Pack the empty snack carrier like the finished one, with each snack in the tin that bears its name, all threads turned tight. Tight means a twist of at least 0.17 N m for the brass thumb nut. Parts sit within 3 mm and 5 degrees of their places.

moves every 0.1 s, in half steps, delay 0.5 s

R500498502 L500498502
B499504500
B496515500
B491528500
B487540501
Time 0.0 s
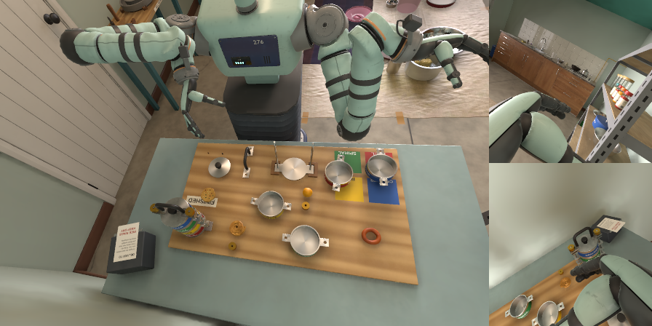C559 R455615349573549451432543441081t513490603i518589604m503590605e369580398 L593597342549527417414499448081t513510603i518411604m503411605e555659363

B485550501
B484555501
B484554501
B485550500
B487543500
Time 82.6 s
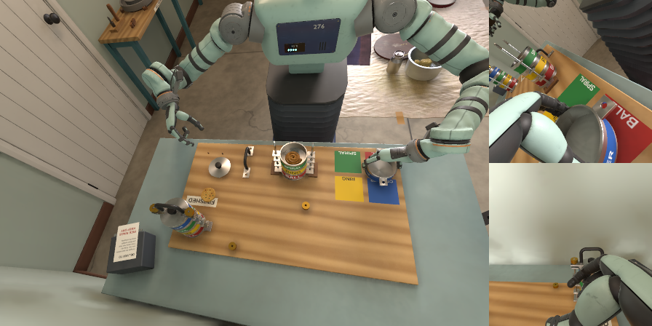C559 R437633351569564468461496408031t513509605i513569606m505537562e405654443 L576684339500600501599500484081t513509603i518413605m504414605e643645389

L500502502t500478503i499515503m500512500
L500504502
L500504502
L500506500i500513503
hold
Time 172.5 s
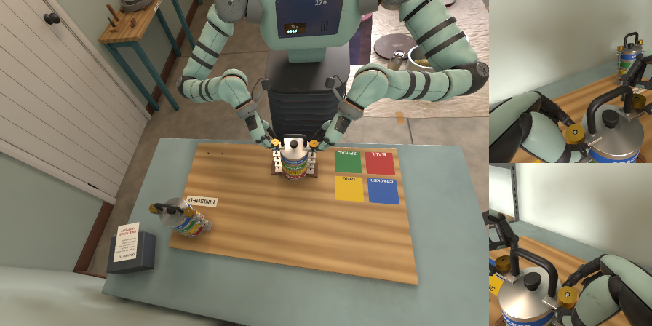C559 R494650349556583502502501400012t510523603i518560606m505537557e420644417 L522649344444582509514499599013t513478604i512440605m506464558e622635375

R502496504500504502500t501501500i499498499 L502498504500504500500t500499500i499500500e496510508
R502498504500518500500t501509498i501490498m500500499 L504498502500518500500t500490498i501510498m500500499e516504508
R500498504500536500500t502519494i503481494m500500497 L502498500500536498500t502479493i503520493m500500497e546488503
R500500508500564502500 L502500498500564498500t502475490i504525490
R500500512500588502500t502519494i502482494m500500497e491520534 L504500496500590500500m500500497
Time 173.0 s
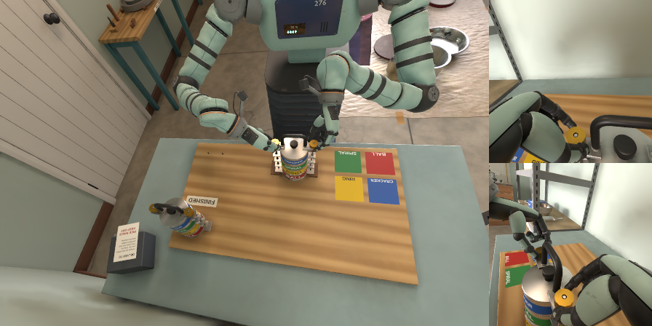C559 R493649348548582531555500416013t512523604i513559606m505537562e420638410 L522649344447582476458500591010t513476604i513443605m506464562e601649376

R502498514500602500500t502520493i502479492m500500497e516536516 L504498494500606500500t501476490i503524490m500500497
R504498512500610500500t503522491i503477490e548546487 L502496490500612500500t501477491e550446491
R502498508498604500500m500500497e577550466 L502496488500602502500t501478491m500500497e510462482
R502498506498590500500t502517494i503482494 L502494490500586504500t501482493i502520492e483474474
R502496506498554502500t500507498i500494498m500500501 L502494494500552504500t499492498i501508498m499500500
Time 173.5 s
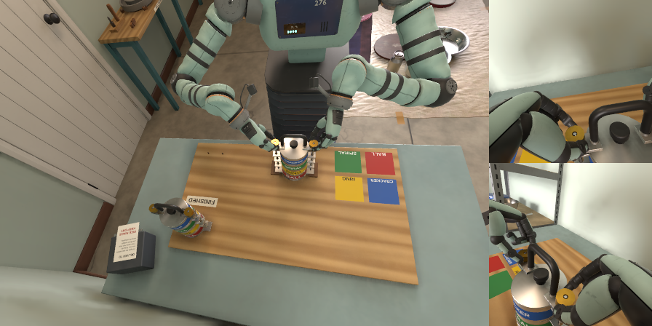C559 R494649348555583511519501402009t513525604i514556605m505537559e417639415 L522649344443582497495500600007t514474604i515445605m506463559e610646377

R502494504500512502500t499500500i499501500 L502494498500514502500t499500499i501499500m500500502
R498498502502458502500t499499500i499502500e456484521 L504496504500460498500t499500499i501498500
R496500498502410502500t500498500i500501500 L506498510500410498500t499500499i501498500e529514525
R494498496500388500500t500498500i500502500 L504498514500390500500t499501500i500498500e500534522
R494494492500384498500t500497500i500503500e440444513 L500496512500386500500i500498500e456546505
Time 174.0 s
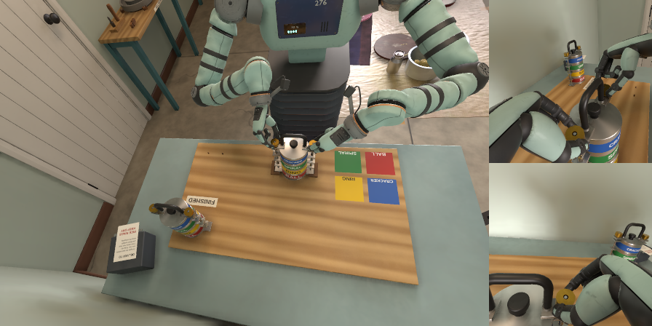C559 R494649349544582463435500424009t513525604i513555605m505537555e432651412 L522649343462582543575500566007t515474604i513445605m506463555e620633373

R496492488500392498500e478458484 L498496508500390500500t500502500e416552492
R500492488500400496500t500497500m500500501e507468458 L498496506498398500500e384562496
R502492492498424496500t500497500m500500503 L498496506496424500500t500502500
R502492498498464496500m500500504 L498494506496464500500i500502500
Lt500501500
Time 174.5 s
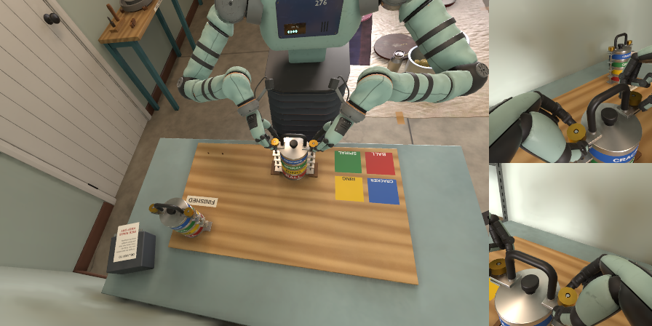C559 R494650349555583497493501400013t513523604i512560605m505537557e420645417 L523649344445582513522499598012t514476604i515440605m506463557e622637376

L502498504
Rt500499500m500500501 Lt499502500i499500500m500500503
R502498502500500500500 Lt499503501i499499500m500500504
Li499498500
R500498502m500500501 L500498502i499498500m500500502
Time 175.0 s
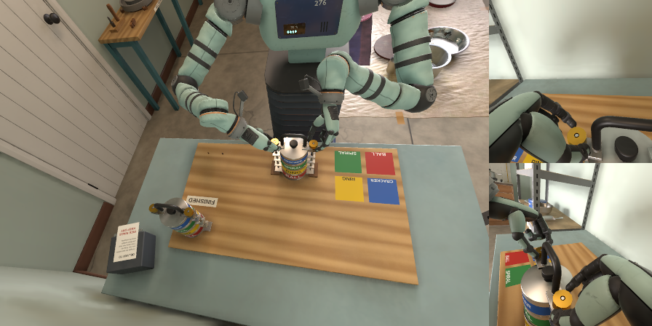C559 R494649348548582532555500417018t513519604i512561605m506536560e419637410 L522649344447581475457500590014t514479604i515440605m506463557e600650377

Rt500504500i500496500 Lt499495500i499504500m499500502e492510506
R500498504 L500498504500502500500i499504500e490516510
R500498502500502500500i500496500 Lt500495500i500504500e492512510
Rt500503500i501496500 L500496502500502500500t500499500i500501500e494508508
R502496504500512500500t500503500 L502496500500512500500t501493498i501508498m500500499e516494500
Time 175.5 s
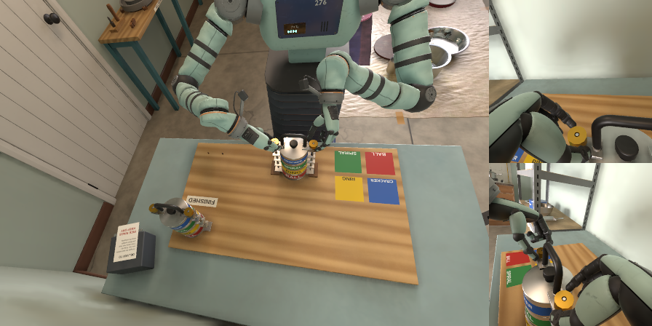C559 R494649348548582532555500417018t513518604i512561605m506536562e420637410 L522649344448581475457500590017t513482604i514440605m506463561e600650377

R500496506500528500500t500504499i501495499 L504496500500526500500t502483494i503518494m500500497
R500498506500552502500t501514496i502486496m500500498 L504498498500552500500t503475490i504525490
R500500510500580502500t502522492i503478491m500500497e487516534 L504498496502580500500m500500497
R502500512500598502500t503523491i503477490e506532524 L502498494500600500500m500500497
R504500512500608500500t503524491i504476490m500500497e536542497 L502498492500610500500t502477491
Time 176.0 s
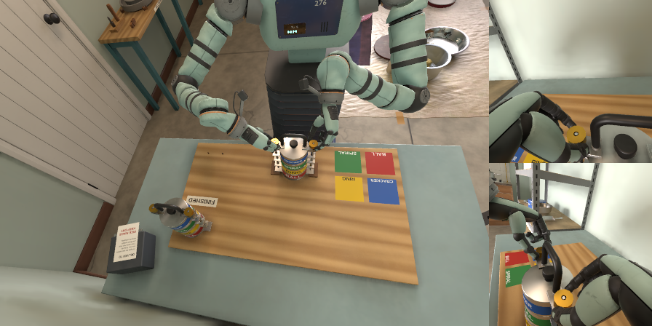C559 R493649348549582531553500415012t513522604i513556605m506536562e419638410 L522649344447582477460500592011t513477604i513442605m505464562e598653380

R506498510498606500500t504523491m500500497e567550473 L500496492500608502500m500500497e526452483
R508496506498596500500i497475489e599560462 L498496490500596504500e487472474
R506496504498570500500t503511497i498486495m500500499e600560476 L498494494500568504500t501488496i502512496m500500499
R504496504498532502500t500501500i503498500m500500502 L498494498500530502500t500499500i500499500m500500502
R498498502500480502500t500499500i504500500e488500510 L500496504500480500500t500501500i500499500m500500502
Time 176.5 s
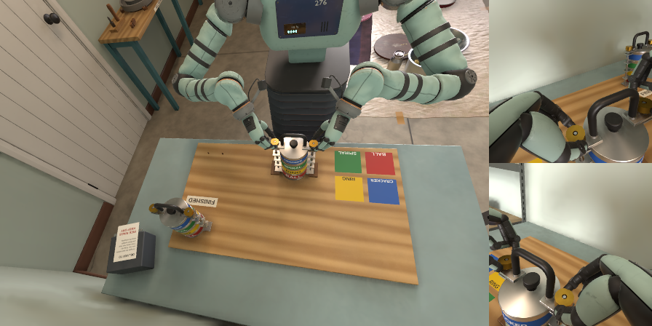C559 R493649349556583494487501401007t511525603i518554605m506536560e417641417 L522650344446583516527499596007t514474604i513445605m505464558e619641377

R496500498502426502500t500499500i503501500e419464532 L502498510500426498500t500501500i500498500e528510523
R496500496502394502500t500498500i501501500 L502500514500396498500t500501499i500498500e514526524
R496496494500384500500t500498500i501502500 L500498514500388500500t500502500i500498500e474542511
R496494490500388498500t500496500 L500496510500388502500i500498500e432552497
R498492488500396496500i500501500e493462468 L498496506498394502500t500502500e398558494
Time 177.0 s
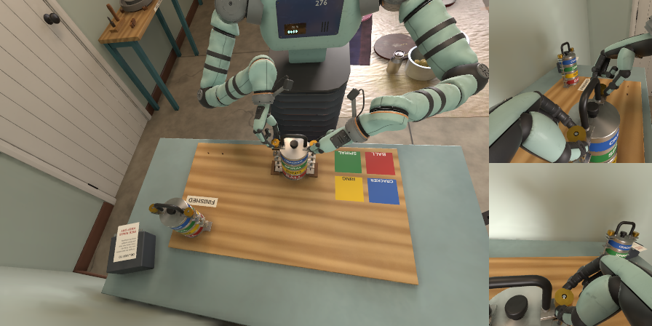C559 R494649349543582463434500425009t510525603i517556606m506536558e436654412 L522649343463582543576500565010t514476604i513444605m505464557e619633372

R500492492500410494500t502502501i495501500m500500503e517476456 L498496506498410500500t499498500i500502500m500500505
R502492496498450496500i493498500 L498494506498448498500t499497500i500504500e414548512
Le462526513
R502496504t501500500 L502496504498500498500t500502500i500504500e488514510
R502496504500506500500t502508498i500494498 L504496504498506500500t500501500i500499500e504504506
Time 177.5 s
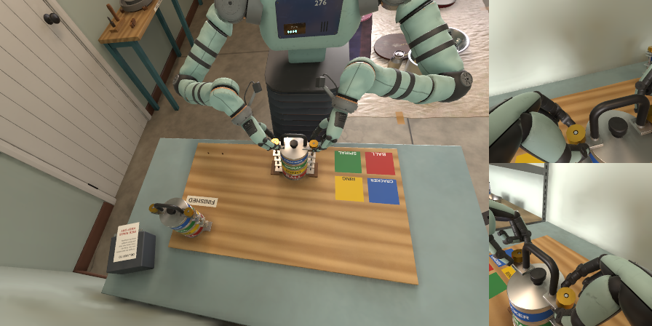C559 R494650349553583515525502403013t510521603i520558606m506536559e418641416 L522649344443582495489499599014t514479604i513440605m505464558e616641376

R502498504500520500500t502513496i502487496m500500497 L502498502500520500500t501492498i501507498m500500499
R500498506500540502500 L502498498500540500500t501487497i501511497m500500497
R500498508500570502500t501514496i501487496e485514534 L504500496502570498500t501486496i501514496
R502500512500594502500t502515496i501486495m500500497e497526532 L504500496502596498500t501484496i502514496m500500497
R504500512500604500500t503517495i502483494e522536510 L504498494500608500500t500483494i502517494m500500497
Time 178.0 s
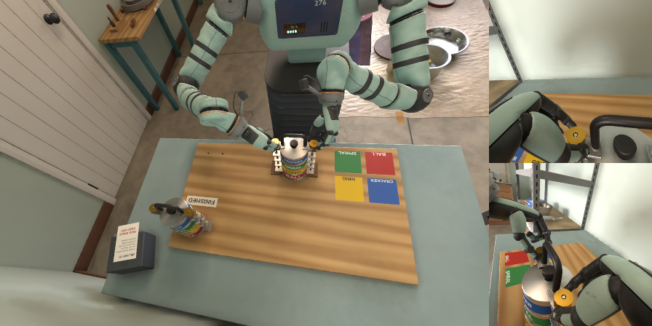C559 R493649348548582531554500416013t512522605i513558606m506536562e420638410 L522649344448582476459500591012t513478604i513443605m505464562e599652378

R504500510500608498500t503519494i503480493m500500497e554546483 L502496490500610502500t500481493i503519493e540452491
R506498508498602498500t503521492i503478491m500500497e583554464 L500496488500600504500t500480492i503522492m500500497e502466480
R506496506498584500500t502516495i502483494m500500499e599554464 L500494490500580504500t500484495i503517495m500500499e479478474
R504496504498546502500t501505499i501495499m500500501 L502494494500546504500t500495498i501504499m500500501
R502498502500502504500t500499500i501501500e512508500 L502494500500502502500t500499500i500498500
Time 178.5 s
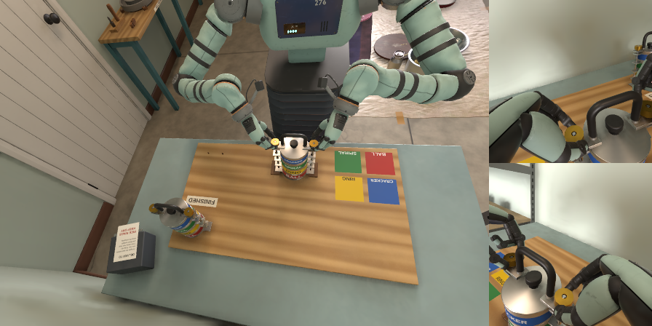C559 R494649349556583498496501400009t512525604i513556605m506537558e417641417 L522650344445583512519499598007t514474604i513444605m505464559e618640376

R498500500504446502500t500499500i500502500e444476523 L504498506500448498500t500500499i500498500
R496500498504402502500t500498500i500502500 L504500512500406498500t500501500i500498500e525516526
R496496494500386500500t500498500i500501500 L502498516500390500500t499501500i499498500e490538518
R496496490500386498500t500497500i500502500 L498496512500386500500e446550499
R496494488498394496500t500498500 L498496506500392502500e410556490
